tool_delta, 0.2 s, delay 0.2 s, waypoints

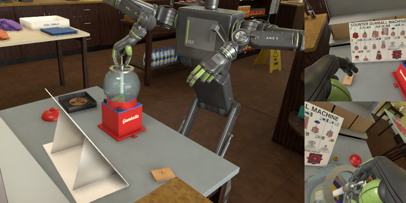R -117 393 1203, 0 100 1, -100 0 -5, 11, tips 16 34 124, 24 63 125, 6 57 124, -10 43 56, -22 42 51. L 192 380 1033, -40 86 31, 60 -1 80, 70, tips 15 -5 125, 24 -89 125, 6 -89 125, -10 -41 66, -21 -39 60. Base. Camera 722, 2 43 90, 100 -5 0

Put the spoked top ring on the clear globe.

R500500505500500500505t500497500i500503500m500504500r500500500l500500500 L500500500500500500499t500500500i500501500m500500500r500500500l499500500 B500500500
